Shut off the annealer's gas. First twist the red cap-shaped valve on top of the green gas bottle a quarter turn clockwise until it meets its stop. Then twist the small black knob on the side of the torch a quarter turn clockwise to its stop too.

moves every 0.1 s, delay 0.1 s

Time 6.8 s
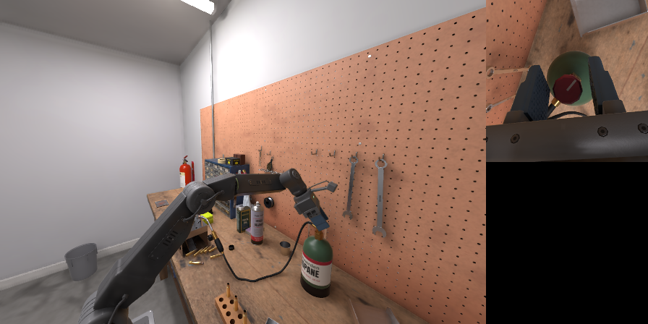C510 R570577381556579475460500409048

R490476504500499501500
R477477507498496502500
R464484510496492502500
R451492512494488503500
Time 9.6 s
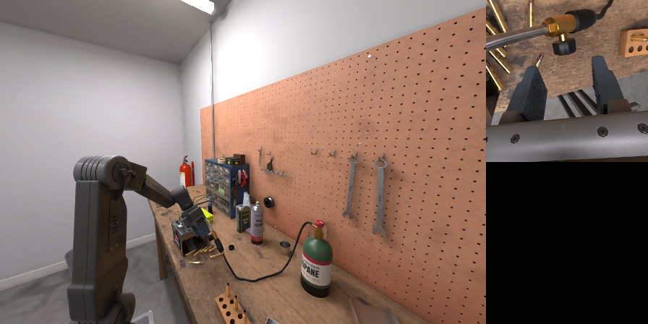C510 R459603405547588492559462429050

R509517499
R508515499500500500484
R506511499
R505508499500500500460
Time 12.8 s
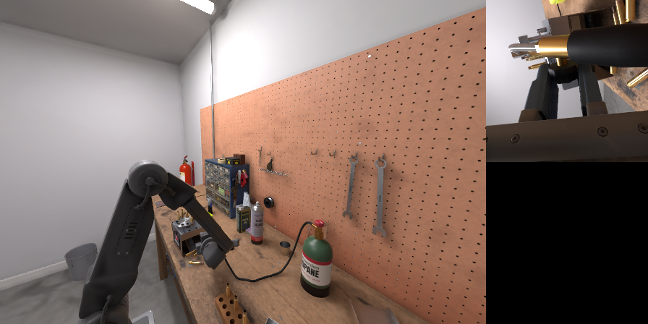C510 R461609408466529590520595477024

R499499500500499501540
R498499499500499501540
R498499499500499501540
R499500499500500500540
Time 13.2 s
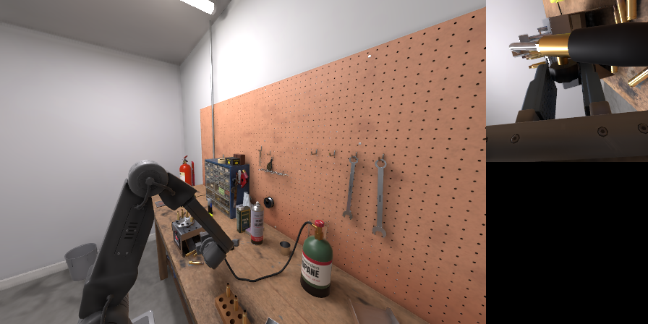C510 R461609408465529589519595477032

R500500499500500500533
R499500497
R498497491498500498500
R496493484496500496500
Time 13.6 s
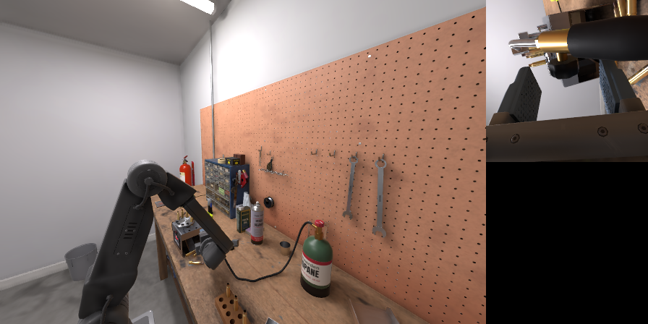C510 R460608407465529589520595476068

R495486479494500495500
R494479477493500494500
R495473480492500494500
R496471484492500494500
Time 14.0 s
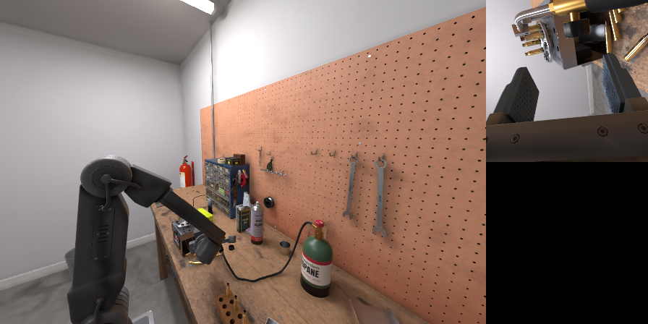C510 R458601398468540586527591468070

R497472489493500494500
R499476493495500495500
R499486497497500498500
R500495499
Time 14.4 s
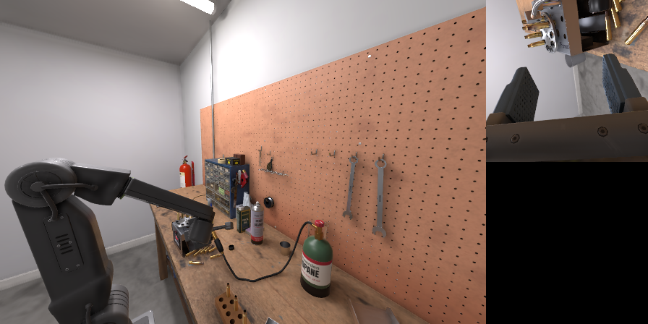C510 R457590394472550582534585460070

hold
hold
hold
hold
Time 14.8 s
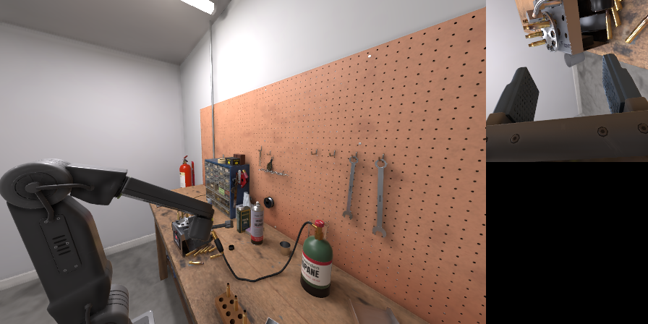C510 R457590394472550582534585459070

hold
hold
hold
hold
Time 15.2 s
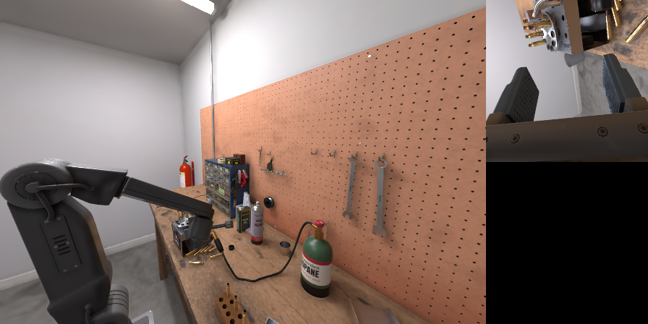C510 R457590394472550582534585459070

hold
hold
hold
hold
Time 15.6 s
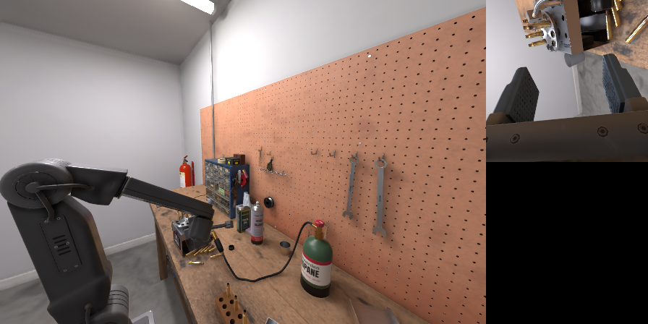C510 R457590394472550582534585459070

hold
hold
hold
hold
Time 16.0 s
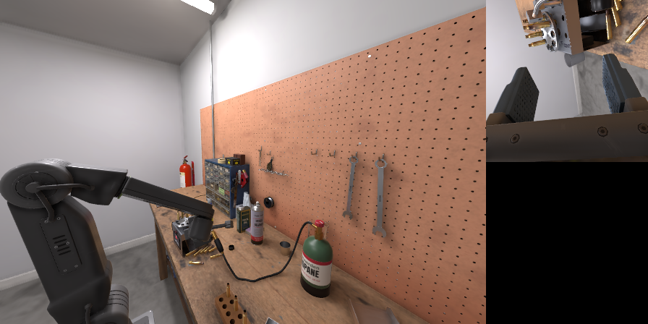C510 R457590394472550582534585459070

done
